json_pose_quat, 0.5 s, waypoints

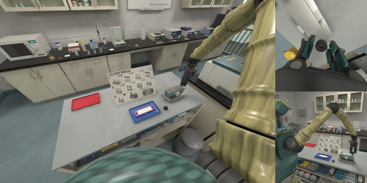R 685 -599 153, -1 0 -100, 76 -65 -1, 46. Base. Head -14 44. Camera 130 -21 687, 70 -17 -70, -24 -97 0
{"arm": {"position": [0.685, -0.599, 0.153], "rotation": [0.002, -0.907, -0.420, 0.003], "gripper": 0.046}, "base": [0.000, 0.000, 0.000], "head": [-0.241, 0.768]}

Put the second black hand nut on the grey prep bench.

{"arm": {"position": [0.684, -0.599, 0.153], "rotation": [0.001, -0.626, -0.780, 0.002], "gripper": 0.024}}
